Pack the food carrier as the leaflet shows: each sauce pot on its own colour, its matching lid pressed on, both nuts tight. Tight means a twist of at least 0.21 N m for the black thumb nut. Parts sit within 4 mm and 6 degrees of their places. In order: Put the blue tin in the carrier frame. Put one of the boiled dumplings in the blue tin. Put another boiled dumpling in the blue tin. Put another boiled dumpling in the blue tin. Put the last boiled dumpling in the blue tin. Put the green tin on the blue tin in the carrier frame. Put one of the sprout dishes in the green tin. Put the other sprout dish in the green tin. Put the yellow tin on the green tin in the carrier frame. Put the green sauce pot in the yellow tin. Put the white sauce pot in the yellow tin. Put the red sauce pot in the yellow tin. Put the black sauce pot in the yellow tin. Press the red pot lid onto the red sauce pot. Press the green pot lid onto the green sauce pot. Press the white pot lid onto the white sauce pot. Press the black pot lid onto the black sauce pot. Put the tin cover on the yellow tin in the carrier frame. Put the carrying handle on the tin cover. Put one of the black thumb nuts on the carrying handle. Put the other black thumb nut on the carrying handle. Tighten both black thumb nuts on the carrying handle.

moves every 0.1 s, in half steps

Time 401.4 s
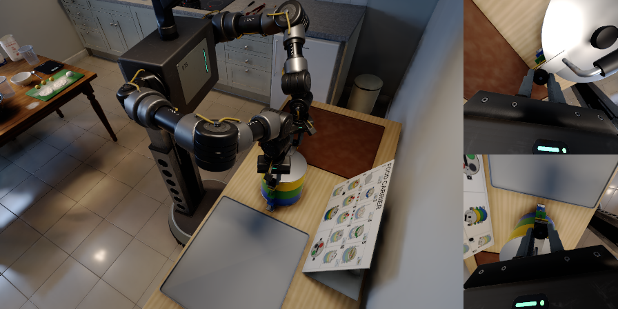C549 R521707392500600500402500520026e481613355 L550707441500600500400500492027e545602492

R500500500500614500500e500500500 L501500498500612500500e501502502
R500500500500614500500e501494502 L501500498500614500500e500500500
R500500500500614500500 L501500498499616502500e499500498
R500500500500614500500 L501500498499614502500e500500500
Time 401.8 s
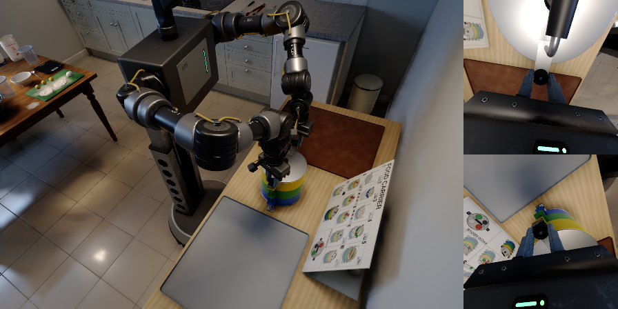C549 R521707392500600500444500583026e481613355 L550707440500600500423500564027e545603493

R500500500500616500500e500498500 L498500499500614500500
R500500500500614500500 L498500499500614500500
R500500500500606500500e500500500 L498500499500608500500
R500500500500570500500 L498500499502570501500
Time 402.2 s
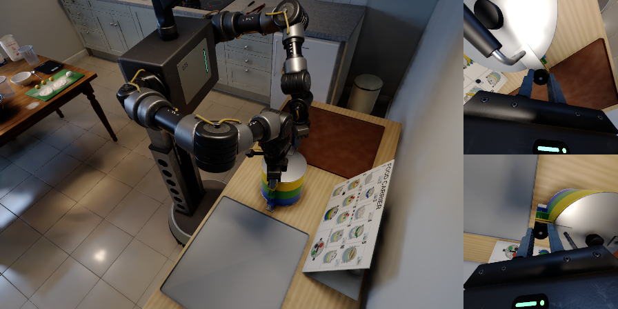C549 R521707392500600500518500598026e480614355 L550707440500600500490500599027e543599491

R500500500500530500500 L498500499502530501500
hold
hold
R500500500500500500513 L498500499500500500513
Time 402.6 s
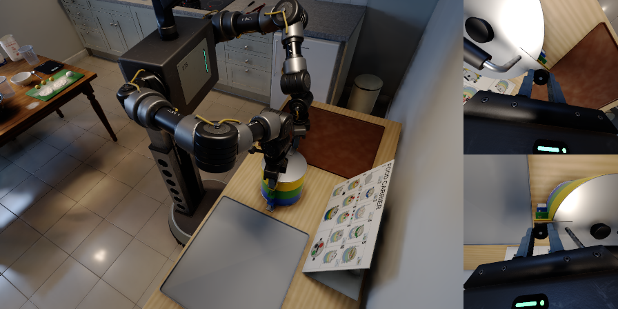C549 R521707392500600500531500595026e480614355 L550707440500600500503500600027e543599490

hold
hold
hold
R500500500500494500500 L502500501502492501500
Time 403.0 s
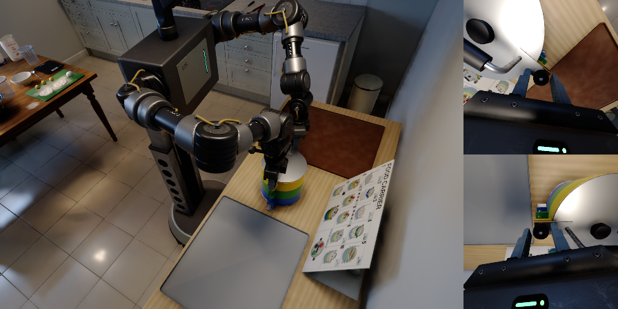C549 R521707392500600500531500595039e480614355 L550707440500600500504500600040e543599490

R500500500500462500500 L502500501500456500500
R500500500500428500500 L500500500500416500500
R500500500500408500500e504486507 L499500502500390500500
R499498502500402500500 L499500502500384500500
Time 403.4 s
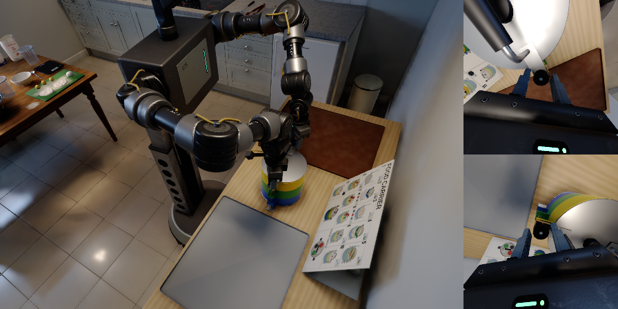C549 R522707392500600500492500600039e481613355 L550707440500600500458500591040e545602492

R498498501500402500500 L501500502500384500500
R498500501500402500500e502484507 L500500500500386500500
R498500499500402500500 L500500500500388500500
R500500500500402500500 L498500499500388500500
